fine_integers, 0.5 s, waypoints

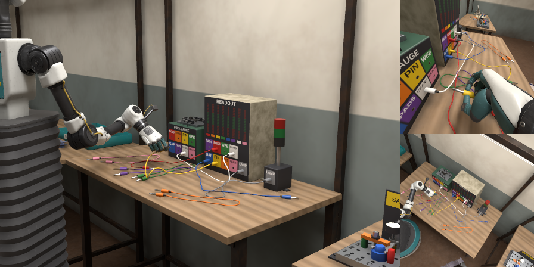R 415 -473 920, 38 -28 -88, -60 -80 -1, 1, tips 17 34 106, 21 57 108, 6 45 63, -10 42 56, -22 42 51. Base. Camera -1393 -1387 1435, 91 37 -21, 38 -93 0
41487,-47349,91950,27607,-9284,6930,143,1687,3449,10597,2086,5705,10816,642,4478,6266,-985,4180,5643,-2181,4151,5114,0,0,0

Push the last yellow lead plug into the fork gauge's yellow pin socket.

46533,-51152,93445,28343,-7101,7515,0,1987,5149,9597,2186,4005,9716,642,4480,6256,-1066,4222,5593,-2133,4118,5143,14,-2,6
